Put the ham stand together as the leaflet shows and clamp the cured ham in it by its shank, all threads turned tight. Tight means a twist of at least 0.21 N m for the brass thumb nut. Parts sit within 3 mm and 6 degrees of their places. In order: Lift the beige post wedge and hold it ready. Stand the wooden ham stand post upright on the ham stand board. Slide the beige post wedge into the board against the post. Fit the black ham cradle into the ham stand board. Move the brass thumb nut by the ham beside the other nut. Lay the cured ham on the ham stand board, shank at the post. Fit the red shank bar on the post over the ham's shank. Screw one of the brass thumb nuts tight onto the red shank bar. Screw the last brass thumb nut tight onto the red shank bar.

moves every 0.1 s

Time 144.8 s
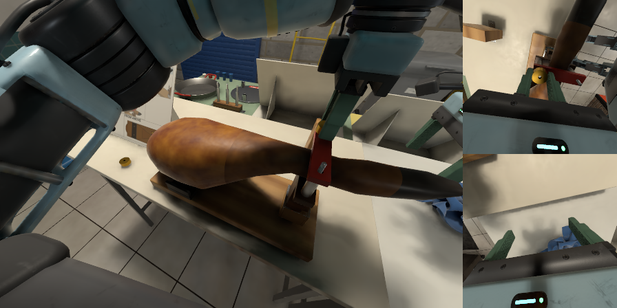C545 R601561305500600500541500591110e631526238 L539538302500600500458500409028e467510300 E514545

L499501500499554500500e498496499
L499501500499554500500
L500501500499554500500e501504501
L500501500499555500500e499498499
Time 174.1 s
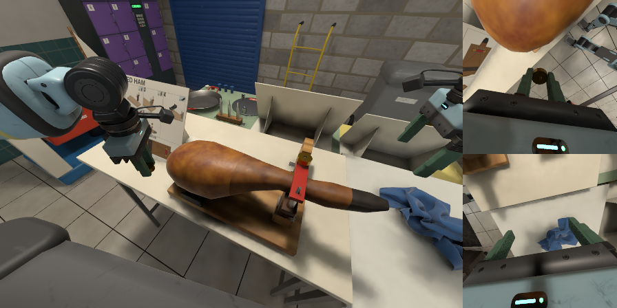C545 R603562313500600500541500591110e629540249 L449578314500600500515500401028e376533290 E514545

L545476483500478500500e533474525
L546477485499477500500
L547479486499477499500
L548481487500478499500
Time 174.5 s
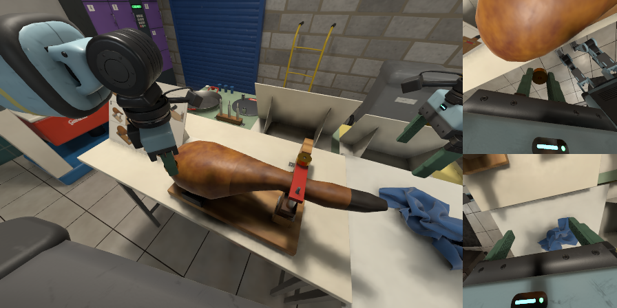C545 R603563314500600500541500591110e629540249 L466570308499600499543500410028e392523301 E514545

L549482488500477499500e546475516
L549484488500477499500e546473511
L550485489500476499500
L550486490500476499500
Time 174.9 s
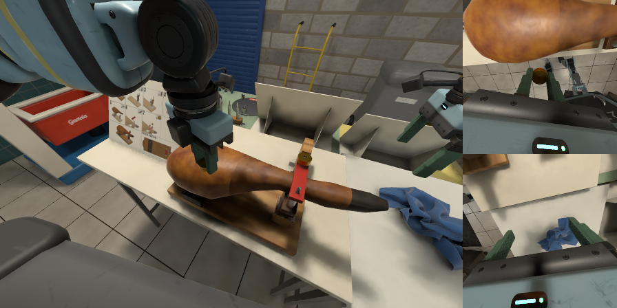C545 R603563313500600500541500591110e629540249 L490561303500600500575500433028e413512307 E514545

L551489491499475499500
L551490492500473499500e550481498
L552493491500473500500e551481494
L551495491500474499500
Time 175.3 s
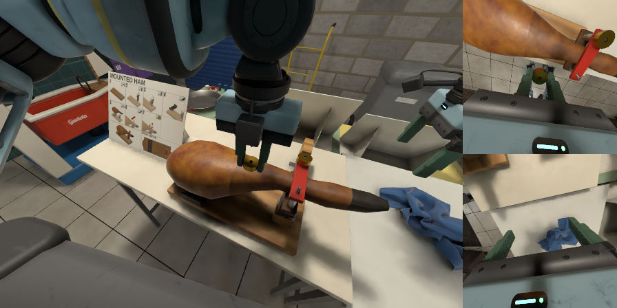C545 R603563313500600500541500591110e629540248 L513557299500600499595500467028e436503306 E514545

L548498492500480499500
L542501493500486499500
L530503495500492500500
L518503497
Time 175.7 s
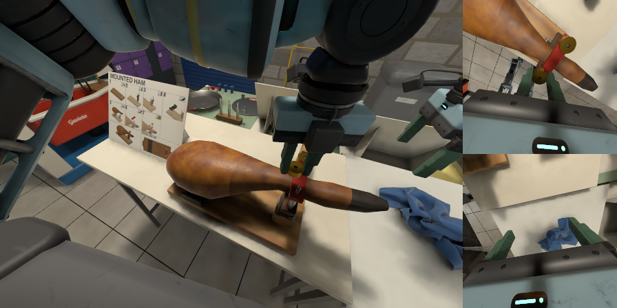C545 R603563313500600500541500591110e629540249 L531557295500600499600500490028e453502303 E514545

L508502498
hold
hold
hold
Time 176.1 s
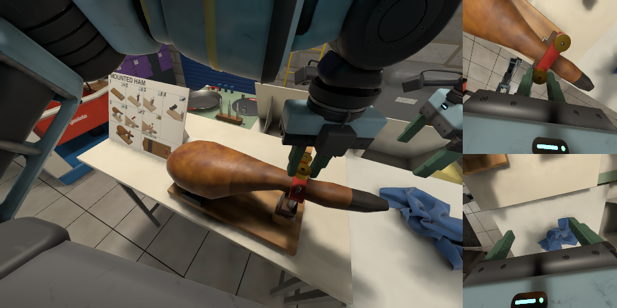C545 R603563313500600500541500591110e629540249 L533557295500600499600500490028e456502303 E514545

L499501498
L499502495e500495497
L499503491501500501500e501494496
L499503489
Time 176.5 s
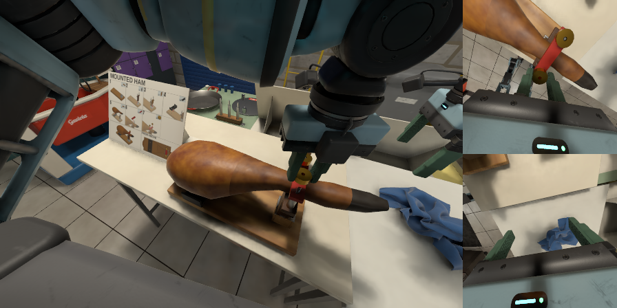C545 R603563313500600500541500591110e629540249 L532558292499600500600501490028e456501302 E514545

L499504491
L499504495
L500506498
L500507499
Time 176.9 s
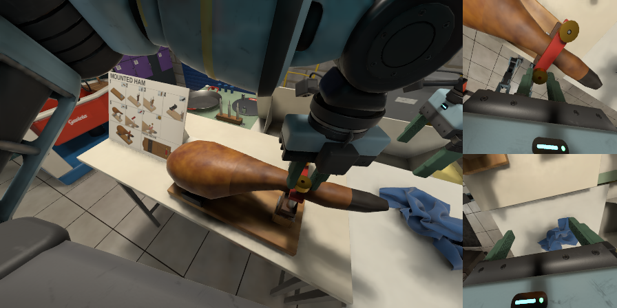C545 R603563313500600500541500591110e629540249 L532560290499600500600501490028e456501302 E514545

L500508500
L500507500
L500506500
L500504500
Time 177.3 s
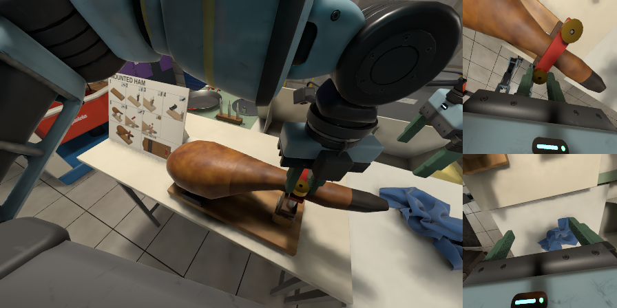C545 R603563313500600500541500591110e629540248 L532564290499600500600501490028e457503303 E514545

hold
hold
L500500500500514500500
L500500500500529500500
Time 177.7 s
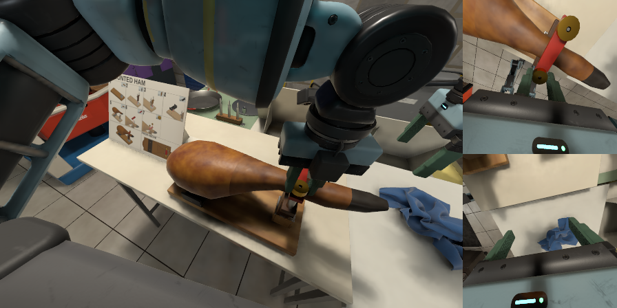C545 R603563313500600500541500591110e629540249 L532564290499600500597501476028e457504304 E514545

L500501500500542500500e502512506
L500501500500550500500
L499501500500554501500e501515507
L499501500500555501500
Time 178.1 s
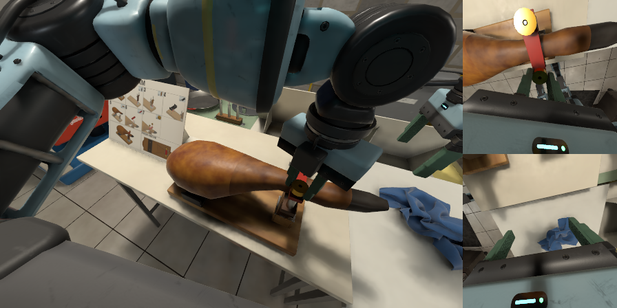C545 R603563313500600500541500591110e629540248 L532564290499600500563500422028e457509307 E514545

L499501500500555500500e503513505
L499501500500555500500
L499501500500555501500
L499501500501555501500e503513504
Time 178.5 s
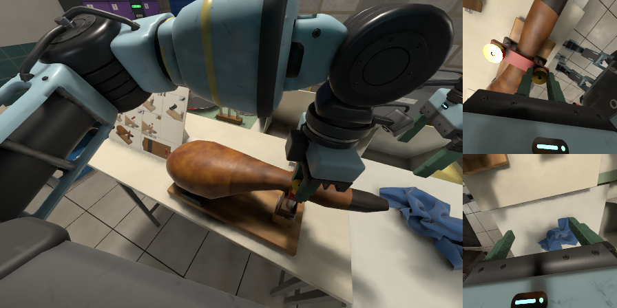C545 R603562313500600500541500591110e629540248 L532564290500600500475500403028e458516309 E514545

L499501500501555500500
L499501500500555500500e501510503
L500501501500555501500
L500501501501555501500
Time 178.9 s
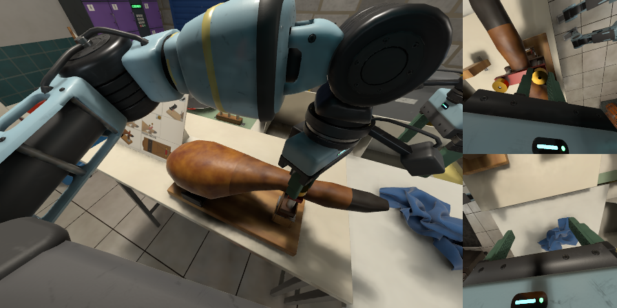C545 R603562313500600500541500591110e629540249 L532564290500600500411500453028e459521311 E514545

L500501501500555500500
L500501501500555500500e501509502
L500501501500555500500
L500502501500555500500
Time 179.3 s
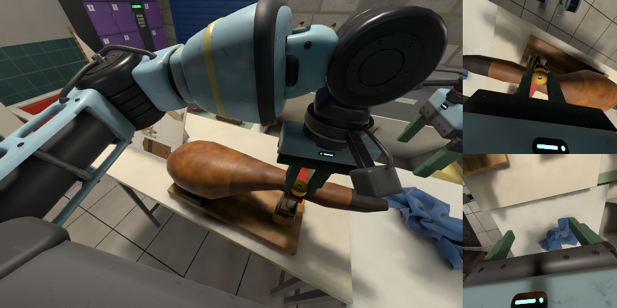C545 R603563313500600500541500591110e629540249 L532564290500600500406500534028e460526312 E514545

L500502501500555500500
L500502501500555500500e502508501
L500502501500554500500e500495499
L501502501500551500500e497491499
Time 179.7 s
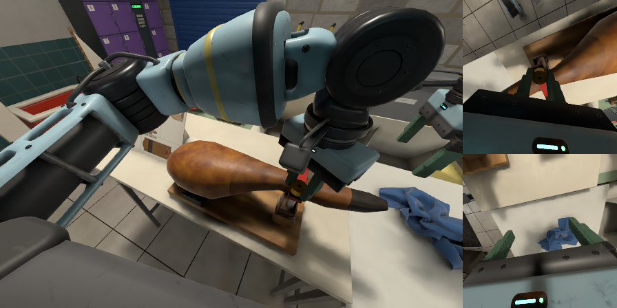C545 R603563314500600500541500591110e629540249 L532564290500600500452500588028e460528312 E514545

L501501501500545500500e498488498
L501501501500536500500
L501501500500521500500e499499500
hold
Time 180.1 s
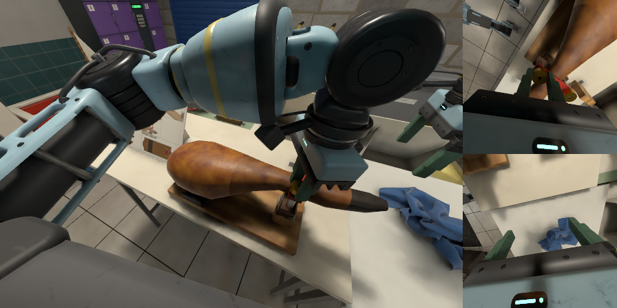C545 R603563314500600500541500591110e629540249 L532564290499600500503500600028e460525312 E514545

L501501500500501500500
hold
L500500500
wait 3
L501501500500486500512
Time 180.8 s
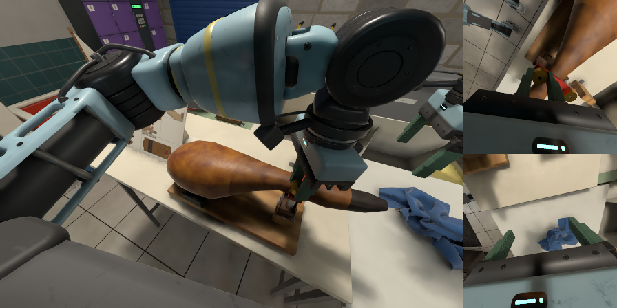C545 R603563314500600500541500591110e629540249 L532564290499600500504500600028e459525312 E514545

L501501500500472500500
L500501500500460500500e498493499
L500500500500451500500
L500500500500447500500e497487497
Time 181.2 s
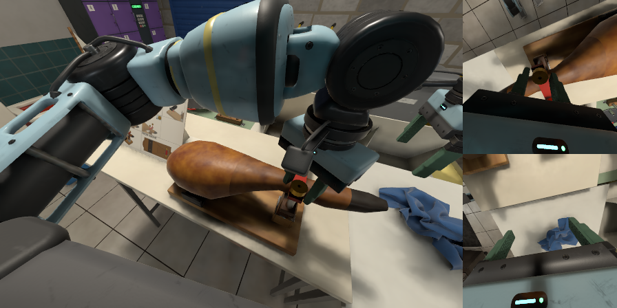C545 R603563314500600500541500591110e629540249 L532565290500600500449500586040e459523311 E514545

L500500500500447500500
L500499500500447500500
L500500500500447500500e498489497
L500500500500446500500
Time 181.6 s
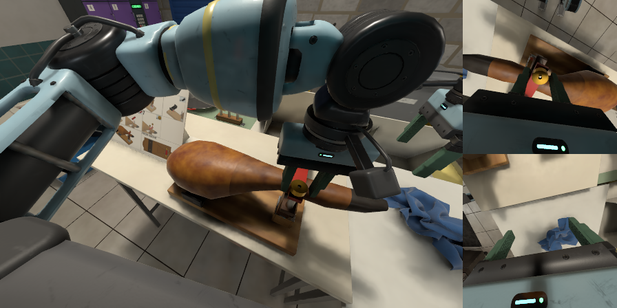C545 R603563314500600500541500591110e629540249 L532565290500600500401500513040e458518310 E514545

L500500500500446500500e498485495
L500500500500447500500
L500499500500447500500
L500500500499447500500e498487495
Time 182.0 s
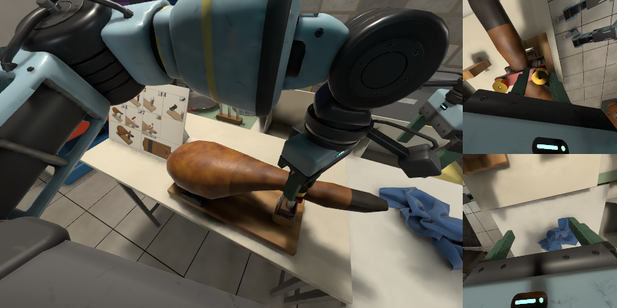C545 R603563313500600500541500591110e629540249 L532564290500600500416500446040e457512308 E514545

L500500500499447500500
L500499500500447500500e499485493
L500500500500447500500
L500500499500447500500e499483491
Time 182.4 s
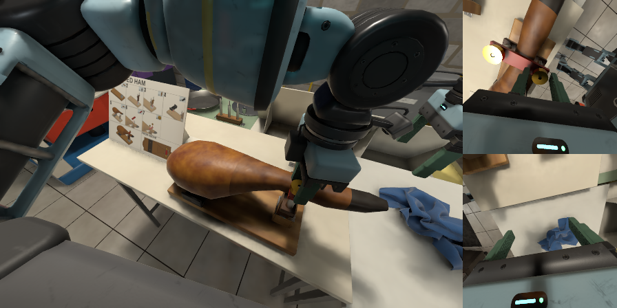C545 R603563313500600500541500591110e629540249 L532564290500600500481500402040e456506305 E514545

L500500500500447500500
L500500500500447500500e500482489
L500500500500447500500
L500499500500447500500e501483488
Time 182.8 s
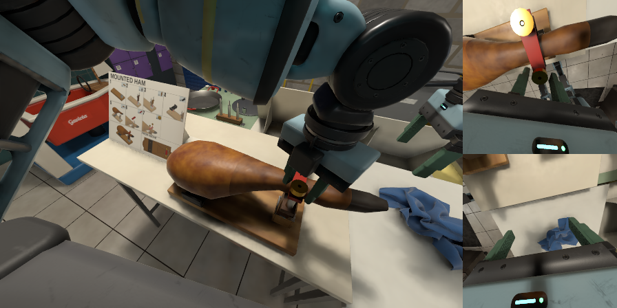C545 R603563313500600500541500591110e629540249 L532564290500600500565500424040e456498301 E514545

L500499500500447500500
L500500500500446500500e502482486
L500500499500447500500
L500500499500448500500e503483484
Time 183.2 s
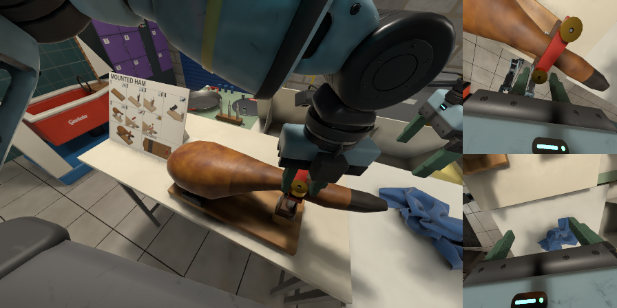C545 R603563314500600500541500591110e629540249 L532565290499600500600501495040e458491295 E514545

L500500500500449499500
L500499500500449499500e501493493
L500500500500450500500e500501501
L500501501500456500500e499506506
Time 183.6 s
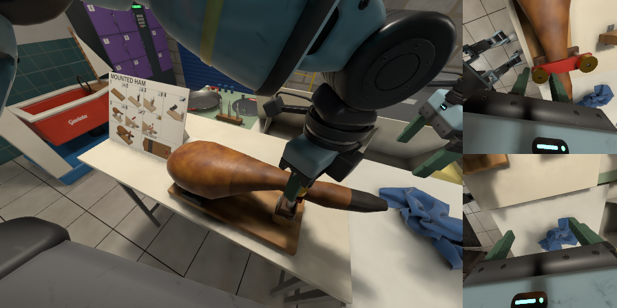C545 R603563314500600500541500591110e629540249 L532565290499600500576501565040e458488291 E514545

L500500501500465500492e498510510
L500500500500489500500
L500500500500516500492
L500500500500537500500
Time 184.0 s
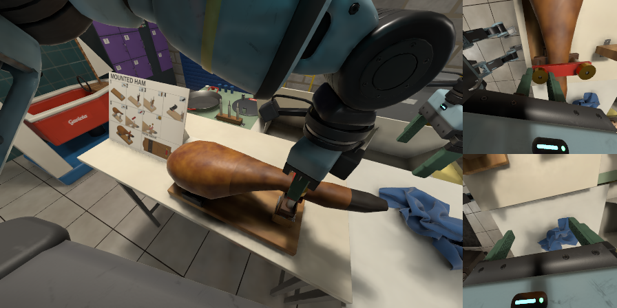C545 R603563314500600500541500591110e629540249 L532565290499600500570500572029e457492295 E514545

L500500500500549500492
L500500500500553500500
L500500500500553500492e499517512
L500500500500554500500
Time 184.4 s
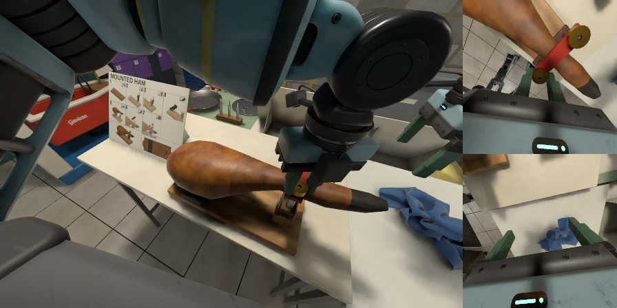C545 R603563313500600500541500591110e629540248 L532564290500600500600500503029e456499301 E514545

L501500500500554500500e500516510
L501500501500554500500
L501501500500554500500e501515508
L501501500500554500500
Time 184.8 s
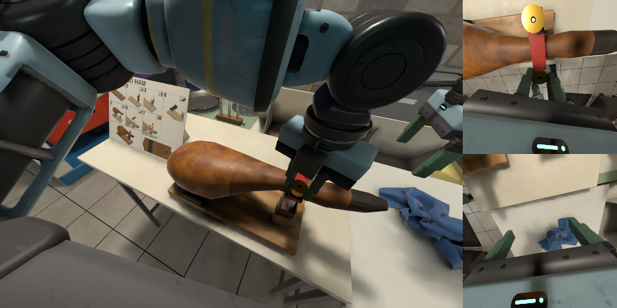C545 R603563314500600500541500591110e629540249 L532565290500600500563500422029e456507306 E514545

L501501500500554500500
L501501500500554500500e501514506
L501501500500554500500
L501501500500554500500
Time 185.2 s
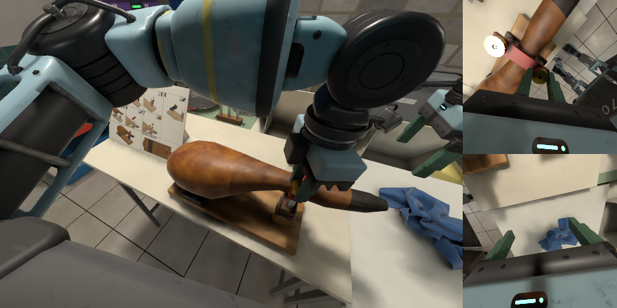C545 R603563314500600500541500591110e629540249 L532565290499600499487499401029e457513309 E514545

L501501500500554500500e502512504
L500501500500554500500
L500501500500554500500
L500501500500554500500e502511503
